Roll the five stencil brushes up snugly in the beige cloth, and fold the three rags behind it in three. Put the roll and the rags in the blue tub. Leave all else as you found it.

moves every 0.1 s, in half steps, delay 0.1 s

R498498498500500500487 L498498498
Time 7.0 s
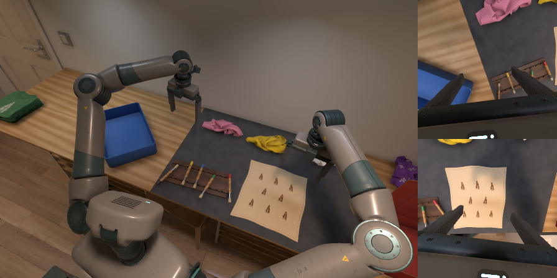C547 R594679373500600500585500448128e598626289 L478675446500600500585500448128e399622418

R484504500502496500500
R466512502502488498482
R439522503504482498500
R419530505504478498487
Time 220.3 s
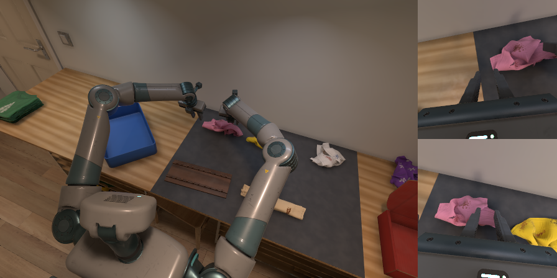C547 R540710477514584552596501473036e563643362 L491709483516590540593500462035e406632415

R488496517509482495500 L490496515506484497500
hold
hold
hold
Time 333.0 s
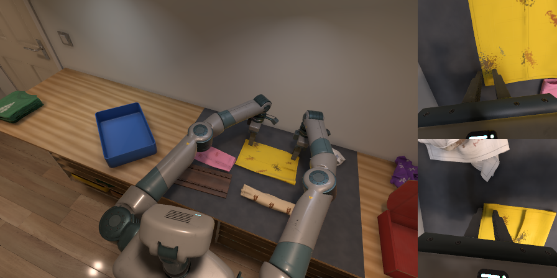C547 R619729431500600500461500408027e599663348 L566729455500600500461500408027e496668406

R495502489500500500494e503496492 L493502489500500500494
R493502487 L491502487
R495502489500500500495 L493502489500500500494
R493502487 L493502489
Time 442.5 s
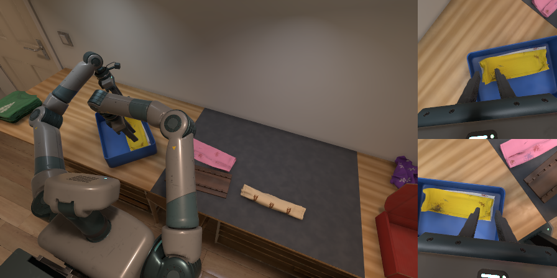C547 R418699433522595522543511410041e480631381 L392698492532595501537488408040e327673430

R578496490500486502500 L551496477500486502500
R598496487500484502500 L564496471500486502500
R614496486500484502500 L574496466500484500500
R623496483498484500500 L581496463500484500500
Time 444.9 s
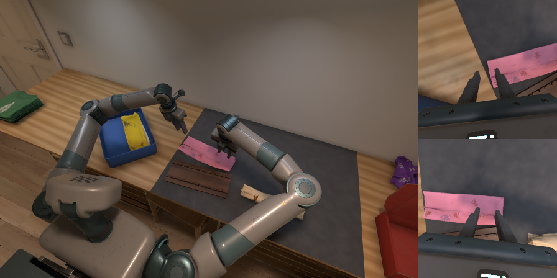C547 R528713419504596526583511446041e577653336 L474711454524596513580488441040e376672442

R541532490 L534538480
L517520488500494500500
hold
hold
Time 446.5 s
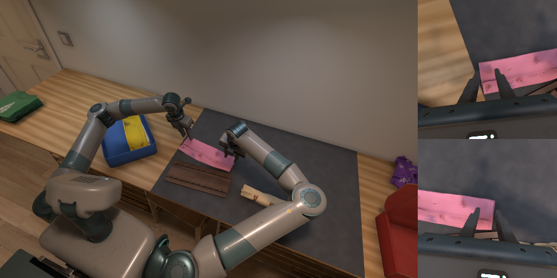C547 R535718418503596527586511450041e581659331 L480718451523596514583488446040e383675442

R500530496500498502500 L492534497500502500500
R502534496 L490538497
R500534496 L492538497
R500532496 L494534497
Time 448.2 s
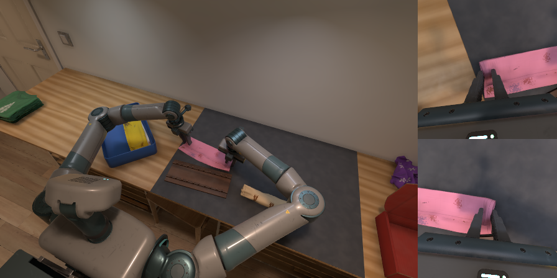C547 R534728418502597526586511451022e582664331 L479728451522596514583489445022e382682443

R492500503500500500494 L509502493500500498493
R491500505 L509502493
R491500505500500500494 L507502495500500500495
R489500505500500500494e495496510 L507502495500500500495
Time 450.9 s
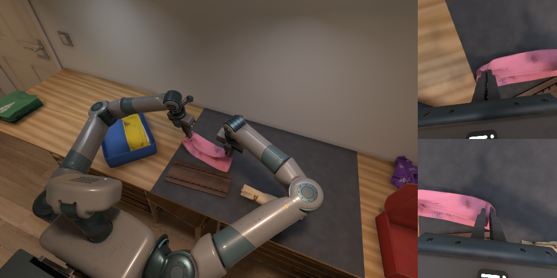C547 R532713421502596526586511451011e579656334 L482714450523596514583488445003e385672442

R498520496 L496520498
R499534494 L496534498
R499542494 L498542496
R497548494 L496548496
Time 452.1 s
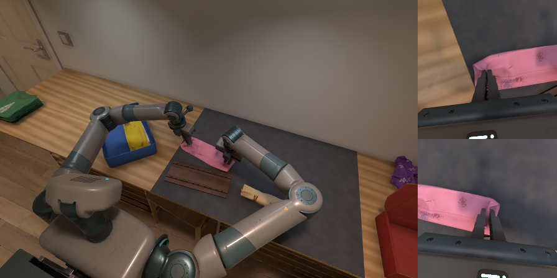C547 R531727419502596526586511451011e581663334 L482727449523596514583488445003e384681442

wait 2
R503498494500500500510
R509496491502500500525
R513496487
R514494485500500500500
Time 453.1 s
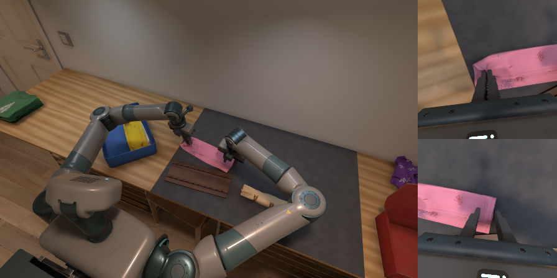C547 R534726417502596526586511451039e582663330 L482727449523596514583488445003e384681442

R492474485497502494500
R493478487
R495484489
R497490494498500498500
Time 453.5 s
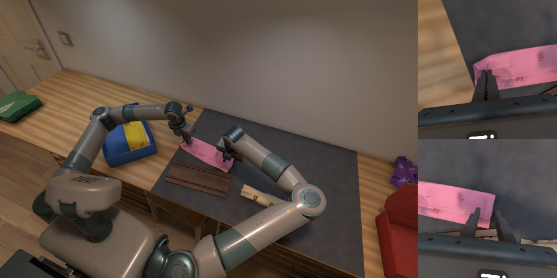C547 R533723415506597525586508450039e582660331 L482727449523596514583488445003e384681442

hold
hold
hold
R494514497
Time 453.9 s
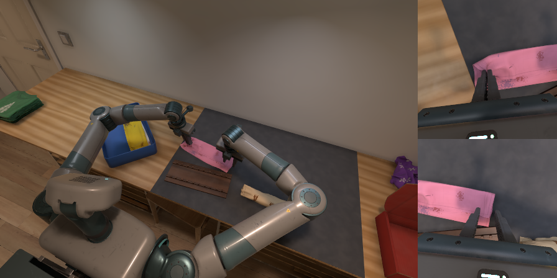C547 R533721414506597524586507450039e581659331 L482727449523596514583488445003e384681442

R490526495
R490534495
R492528497
R496522498
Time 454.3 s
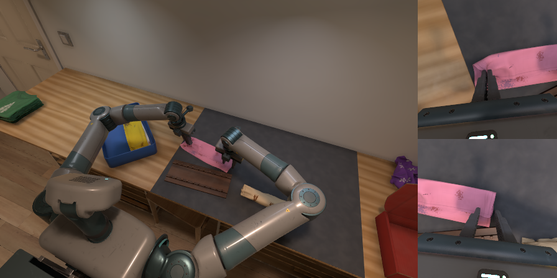C547 R532725414506597524586507450039e581661331 L482727449523596514583488445003e384681442

R498518498
hold
hold
hold
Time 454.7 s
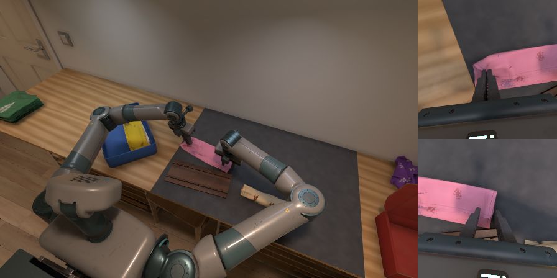C547 R532728413506597524586507450039e582662332 L482727449523596514583488445003e384681442

R496502500500500500495
R494502501500500500489
R492502503
R492502503500500500483
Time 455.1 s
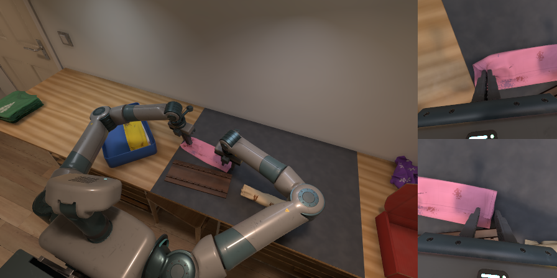C547 R532728413507597524586506450040e582662332 L482727449523596514583488445003e384681442

R489502505
R487502505500500502476
R489502505
R490502503502500500493
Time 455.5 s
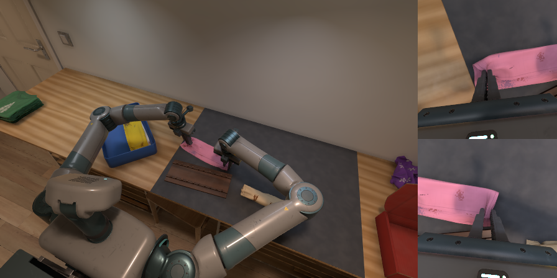C547 R531728414507597524586506450017e581662333 L482727449523596514583488445003e384681442

R490502503502500500500
R489502505500500500494
R489502505500500502494e493496511
R489504505
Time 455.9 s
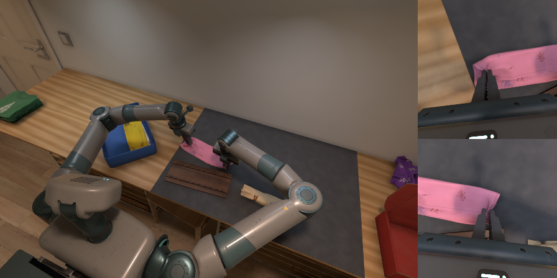C547 R530728415507597524586506449009e581662334 L482727448523596515583488445003e384681442

hold
hold
hold
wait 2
R496492504 L498488500
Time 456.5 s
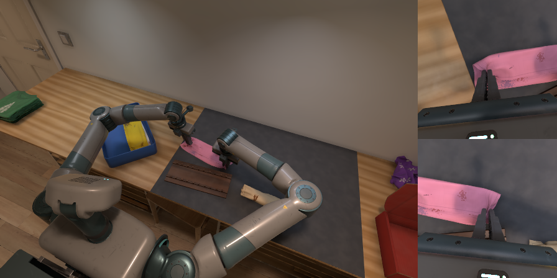C547 R529728415507597524586507449008e580661334 L482727449523596514583488445003e384681442

R496480504 L498476502
R496464504 L498462502
R496452502 L498452500
R496446500 L498444498
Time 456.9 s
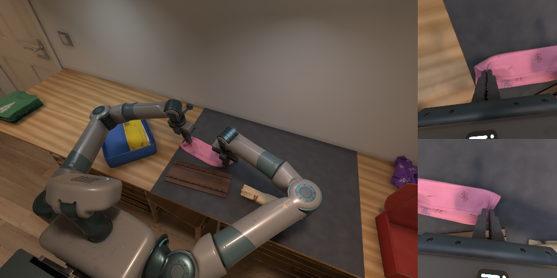C547 R529725416506597524586507450008e580660335 L482724449523596514583488445003e384679442

R496444502 L498444498
R496448502 L498450500
R498458502 L498458502
R498470500 L498470500
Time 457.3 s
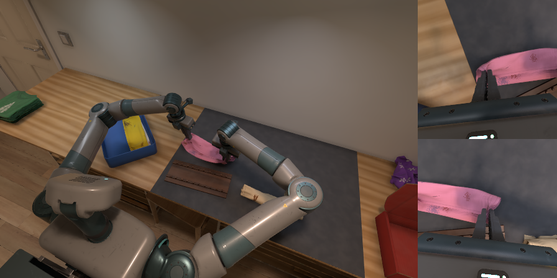C547 R528717416506597524586507450008e579656335 L482716449523596514583488445003e385675442

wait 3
L498498500
hold
hold
R492486501500502498500 L492486503
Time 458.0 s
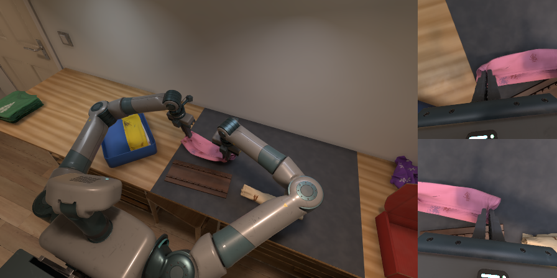C547 R528714416506597524586507449008e578655335 L482713449523596514583488445003e385673442

R481472506 L483470508500502500500
R468450513500504500500 L470450517500504500500
R458434518500504500500e466456533 L461436522
R449424521500504500500 L455424527500504500500
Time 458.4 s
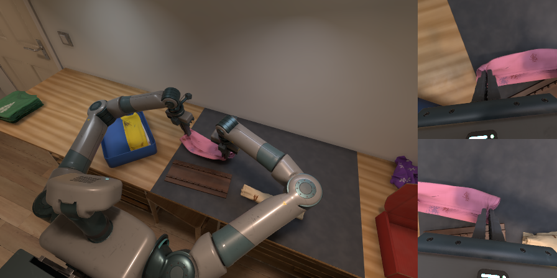C547 R526711417507597524586507449008e577653336 L480709451523596514583489445003e384671442

R445418522500504500500 L448418531500504500500e466456494
R441422524500504500500 L446422534500506500500
R439428524500506500500 L444430534500506500500
R431446525500508500500 L440446536500508500500
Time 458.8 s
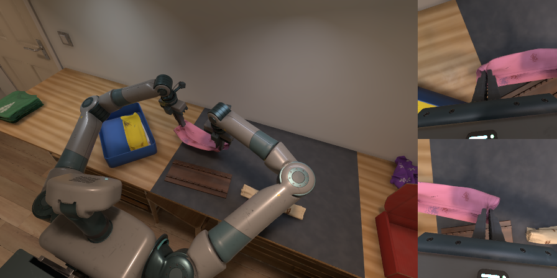C547 R518699421507597524584507447008e570644342 L473697456523596513581488443003e378664441

R423462524500510500500 L436462537500510500500
R413476523500512500500 L427476538500512500500
R405484522500514498500 L421482542500514500500
R399486521502516500500e423468560 L417486543500516500500
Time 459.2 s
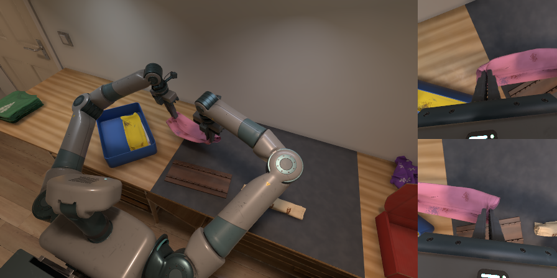C547 R507691425509597523581506442008e561638350 L463690462524596512578488438003e371662440

R393488523502516500500 L415486543500516500500
R391488522502516500500 L413488543502516500500
R389490520500516500500 L413490545502514500500
R389490520500514500500 L413490545500514500500
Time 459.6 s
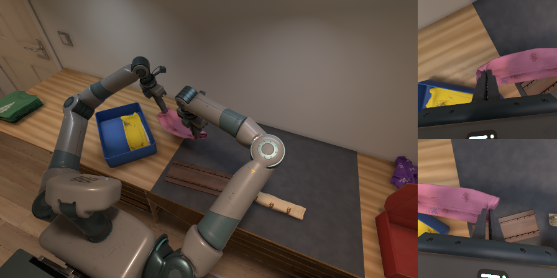C547 R490689429511597522576506435008e548633360 L449688469525596510572488432003e361663440

R387490518500514500500 L413490543500516502500e445496488
R389492518502514500500 L415490541500516502500e445482484
R390492516502516500500 L415492541502516502500e444482482
R390496514502516500500 L417494537502516500500
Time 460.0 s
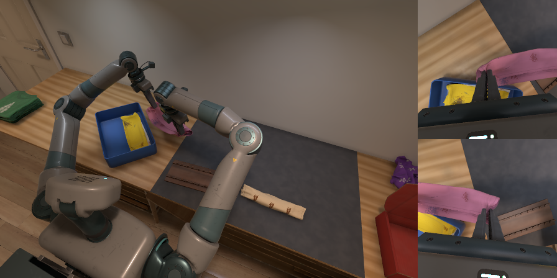C547 R472688432513597521570506429008e532629368 L435687477526596507566488426003e351663438

R388500514502518502500 L420498536502516500500
R384506512500518502500 L418504533500516500500
R382510511500518502500e381500535 L418508531500518500500
R380510509502518500500 L416510531500518500500
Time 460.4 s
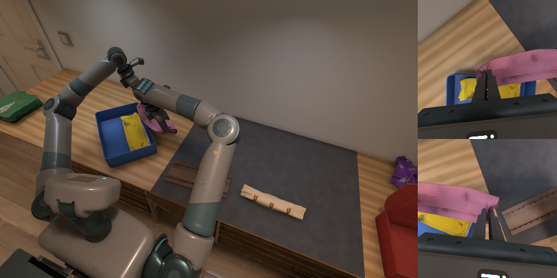C547 R453688435515597520563506422008e515628375 L421687483527596505559488420003e343663435

R379512507502518500500 L416510529502518500500
R385512506502518500500 L421510526502518502500
R393512506502518500500 L425512522502518502500
R407510506502518500500 L436510519500518502500
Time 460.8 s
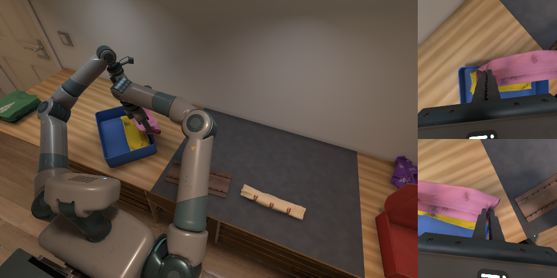C547 R434690437517597518555506416008e495628379 L407689488527596503550488414003e337665434

R419508503502516500500 L446508516500518500500
R444506500500512500500e434526511 L462504512500514500500
R468502499500508502500
hold
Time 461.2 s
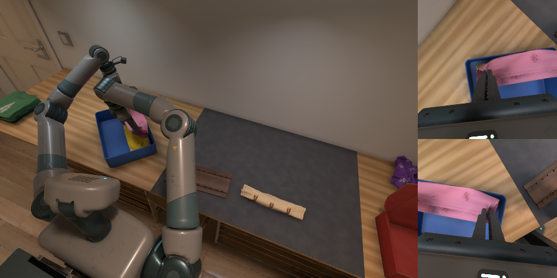C547 R420692438519597517547506412008e479630381 L398691491527596500542488410003e334666433

L500498498
R500498496502500500500
R500498496
hold
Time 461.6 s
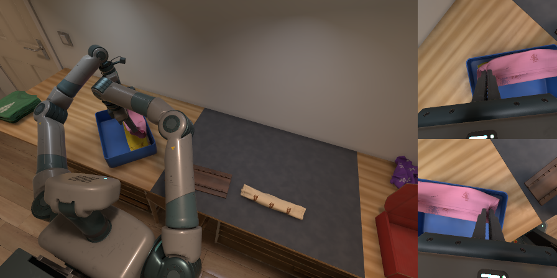C547 R418692438519597516545506411008e478632381 L397691492527596499540488409003e334667433

hold
hold
hold
R504498496 L503496494
R505498494 L505496494
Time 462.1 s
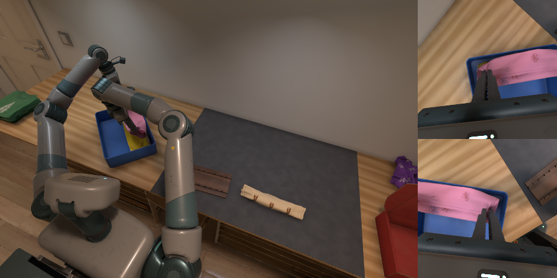C547 R418692438519597517545507411008e478631381 L397691492527596499541488409003e334667432

hold
hold
hold
hold
R500514496 L500514496e496504500
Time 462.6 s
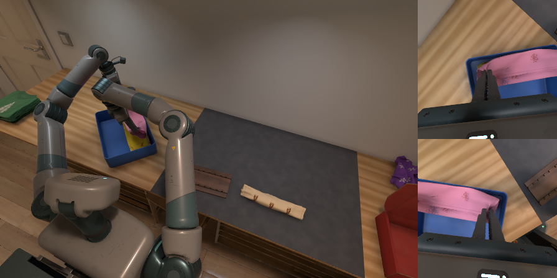C547 R419692438519597517545507411008e479631381 L397691492527596500540488409003e334667433

R500532498 L500532496
R500554498 L500552498
R500568498 L498566498
R500574496 L498574498
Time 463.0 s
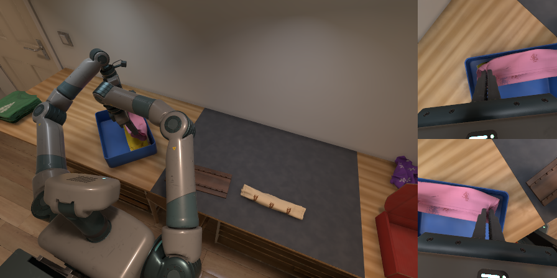C547 R419698438519597517545507411008e479633382 L397697491527596500540488409003e332668432

R500574496 L498574496
R500566496 L500566496
R500560496 L500560496
R500554496 L500554498
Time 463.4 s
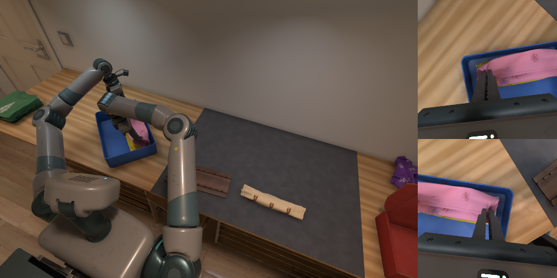C547 R419710438519597517545507411008e481639385 L397709492527596500540488409003e329675431

R500550496 L502550498
R502544496 L502542498
R500536498 L500536496e496512500
R500524498 L500522496
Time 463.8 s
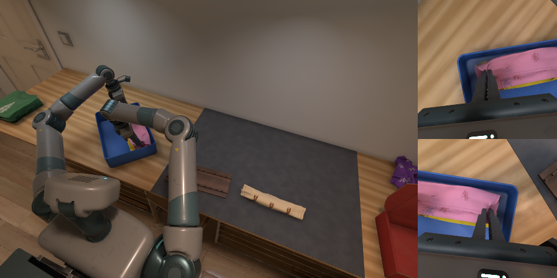C547 R418718438519597517545507411008e481643387 L397717492527596499540488409003e327679431

hold
hold
hold
R502498496
hold
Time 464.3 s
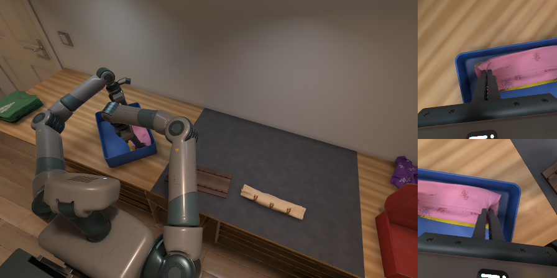C547 R418721438519597517545507411008e481645388 L397719491527596500541488409003e326680430

R503498494500500500510 L500498500500500500515
R505498490 L497498506
R506500485500500500528 L497500510500500500528
R508500481 L495500513
R506496481 L495496511
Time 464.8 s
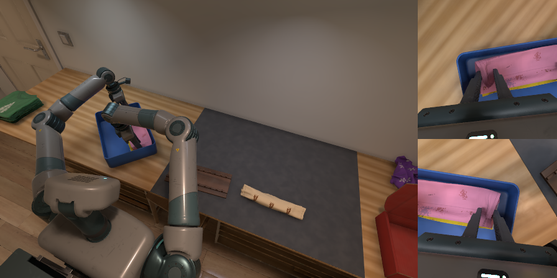C547 R419721437519597517545507411036e482644388 L397719492527596499540488409036e326680430

R504486484 L493486507
R499474488500500500504 L494474503500500500504
R499464490 L494462501
R497454492 L494452497
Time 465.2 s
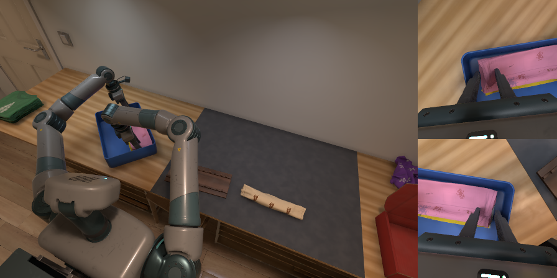C547 R419720434519597517545507411040e483643387 L395718494527596499540488409040e327679431

R495442491 L495440493
R493432493 L493432491
R491424493 L493422489
R490424495 L491424487
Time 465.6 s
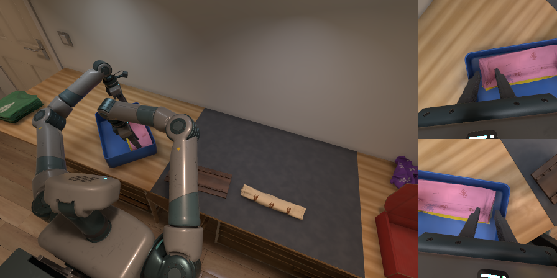C547 R418711434519597517545507411040e483639385 L394710494527596499540488409040e328675431

R490432495 L493430487
R492448495 L495448489
R496468496 L497466494
hold
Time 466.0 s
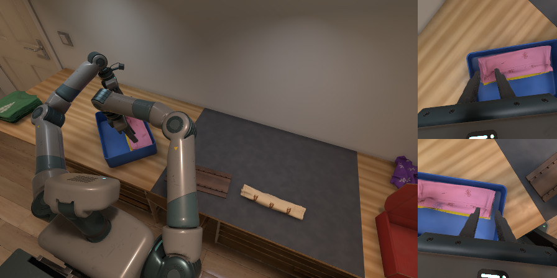C547 R417700433519597517545507411040e480634383 L393699493527596499541488409040e330671431

hold
hold
hold
R521498492502504504503 L515496488502504500503
R541496488501508506504 L530496479504510502500e511496505
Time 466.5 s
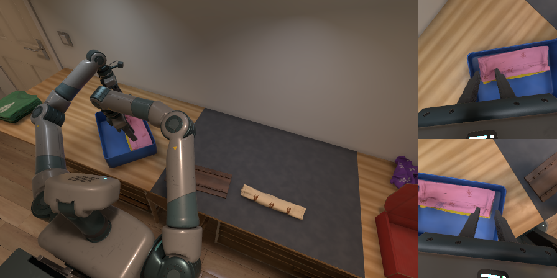C547 R417699433519597517545506411040e480633382 L393697493527596499540488409040e330670431

R568494485503512508500 L550496467504514502500e513494505
R587494481503514510500 L563496461504514502500
R603494477505514511500e615486482 L571496453502514502500
R611494474503514510504 L576496448502514502504
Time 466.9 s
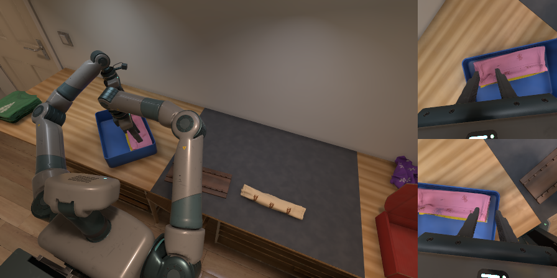C547 R425698432516597517540510409044e491632382 L399697489526597499535490407043e331669432

R622492471503514510500 L582496445502514502500
R628492470503514510500 L589496443502514502500
R632494468503514510500 L593496440502514502500
R632494468503514510504 L595496440504516502503
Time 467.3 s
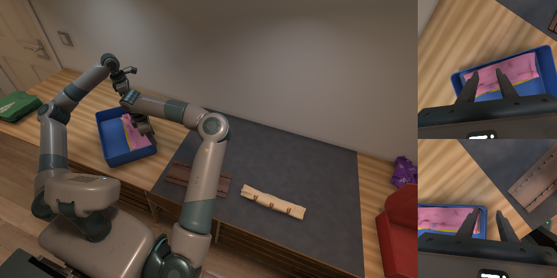C547 R444697428512598518532514406048e512630377 L412697481525597499528491404047e336669434

R628494466503514508500 L593496440504516502500e551492516
R624494465503514508503e621510439 L591496440502514502500
R621496461501514510500e614512434 L591498438502514500500
R617498456499514510500 L594500434500514500504
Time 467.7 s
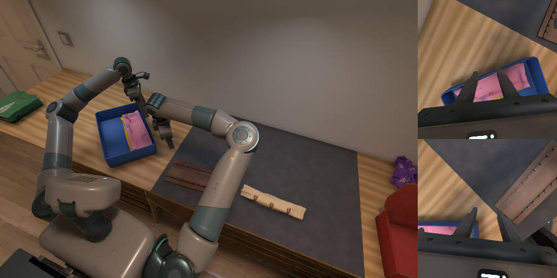C547 R465697423507598520524518405055e534631368 L427697472523597498520494402050e344668437

R618502454499512510500 L596500434500514500500
R616502452497512510505 L600500432500514500500
R618502450497512510500 L602500431500514498500
R618502450497514510500 L603502427500514498504
